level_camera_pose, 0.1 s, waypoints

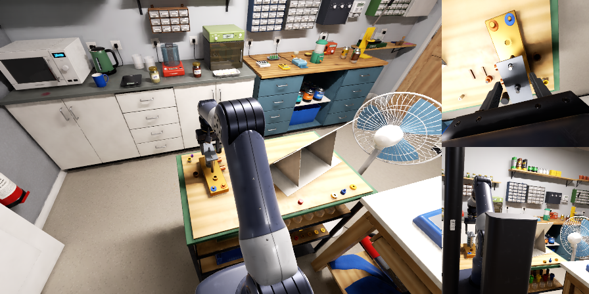R -50 600 624, 0 100 0, -95 0 -31, 60. Base. Camera 759, 0 68 73, 100 0 0
R487650406500600500405500469060 B500500500

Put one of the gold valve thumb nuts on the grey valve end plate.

R491643396500600500405500469060 B501499500
